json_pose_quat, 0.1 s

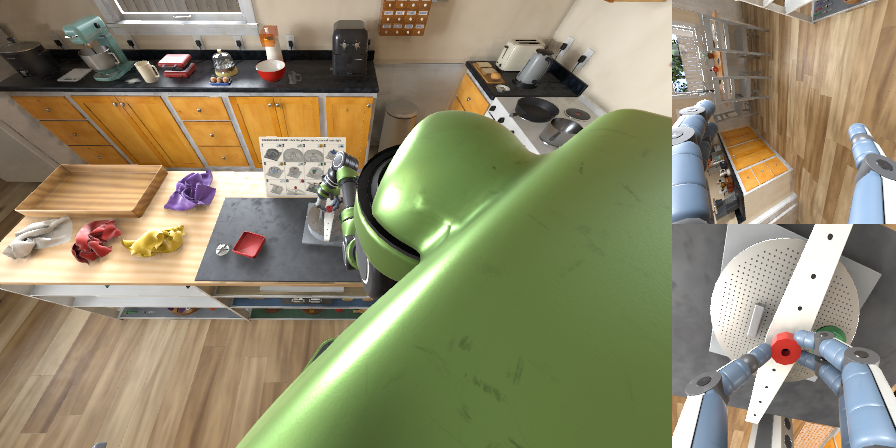R 462 -537 143, 0 0 -100, -53 -85 0, 21, tips 0 -20 145, 12 18 146, -12 19 147. L 407 407 266, 71 41 -57, -49 -28 -82, 126, tips 0 75 145, 12 -74 147, -12 -74 147. Base. Head -54 56. Camera 75 -59 922, 33 -45 -83, -81 -59 0
{"right": {"position": [0.462, -0.537, 0.143], "rotation": [0.000, 0.962, -0.274, -0.002], "gripper": 0.021, "thumb": [0.000, -0.020, 0.145], "index": [0.012, 0.018, 0.146], "middle": [-0.012, 0.019, 0.147]}, "left": {"position": [0.407, 0.407, 0.266], "rotation": [0.402, -0.767, 0.443, -0.231], "gripper": 0.126, "thumb": [0.000, 0.075, 0.145], "index": [0.012, -0.074, 0.147], "middle": [-0.012, -0.074, 0.147]}, "base": [0.000, 0.000, 0.000], "head": [-0.938, 0.974]}

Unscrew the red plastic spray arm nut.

{"right": {"position": [0.462, -0.536, 0.143], "rotation": [0.000, 0.937, -0.348, -0.003], "gripper": 0.023, "thumb": [0.000, -0.022, 0.145], "index": [0.012, 0.020, 0.146], "middle": [-0.012, 0.020, 0.147]}, "left": {"position": [0.408, 0.407, 0.266]}}
